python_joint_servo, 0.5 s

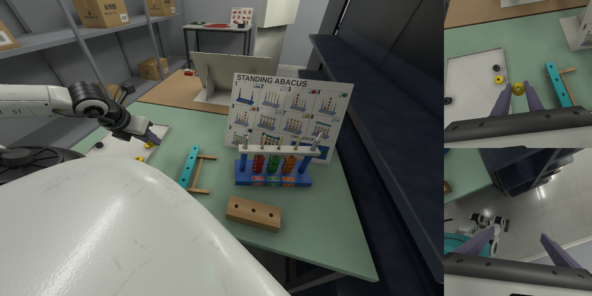R joints -16 100 59 129 -53 115 -127, 250 -340 287, 0 0 -100, 0 -100 0, 128. L joints 69 135 -86 136 -110 48 45, 254 556 101, 42 27 -87, 52 -85 -1, 35. Torso joints 340. Base. Head 46 44. Camera 127 59 493, 50 52 -69, 72 -70 0
right.servo_j([-0.273, 1.737, 1.023, 2.246, -0.928, 2.009, -2.211])
right.gripper.move(0.128)
left.servo_j([1.197, 2.349, -1.502, 2.378, -1.921, 0.842, 0.783])
left.gripper.move(0.035)
torso.move(0.340)
base.move(0.000, 0.000, 0.000)
head.move(0.800, 0.768)

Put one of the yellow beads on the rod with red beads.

right.servo_j([-0.273, 1.735, 1.023, 2.246, -0.928, 2.009, -2.211])
left.servo_j([1.212, 1.964, -1.229, 2.451, -1.967, 1.236, 1.164])
left.gripper.move(0.001)
